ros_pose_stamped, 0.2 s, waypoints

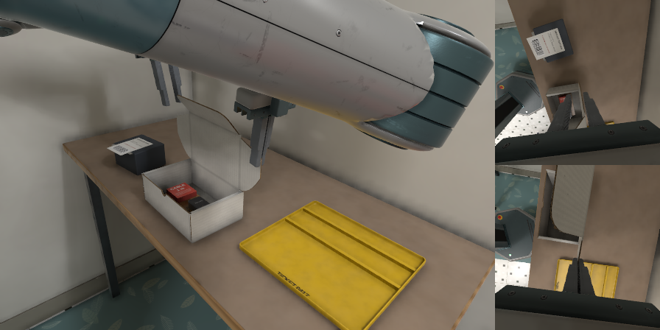R 622 -268 186, 5 13 -99, 94 -35 0, 2. L 727 46 244, 1 -17 -98, 93 -36 7, 30. Base. Camera 33 -536 502, 80 40 -46, 46 -89 4
right_pose: {position: {x: 0.6220, y: -0.2676, z: 0.1861}, orientation: {x: -0.819, y: -0.569, z: -0.057, w: 0.037}}
right_gripper: {position: 0.0018}
left_pose: {position: {x: 0.7270, y: 0.0455, z: 0.2436}, orientation: {x: 0.822, y: 0.563, z: -0.047, w: 0.074}}
left_gripper: {position: 0.0298}
base: {forward: 0.0000, left: 0.0000, turn_left: 0.000}

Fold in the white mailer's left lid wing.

right_pose: {position: {x: 0.6216, y: -0.2674, z: 0.1859}, orientation: {x: -0.819, y: -0.570, z: -0.058, w: 0.039}}
right_gripper: {position: 0.0000}
left_pose: {position: {x: 0.7366, y: 0.0409, z: 0.2100}, orientation: {x: 0.819, y: 0.569, z: -0.056, w: 0.040}}
base: {forward: 0.0000, left: 0.0001, turn_left: 0.000}
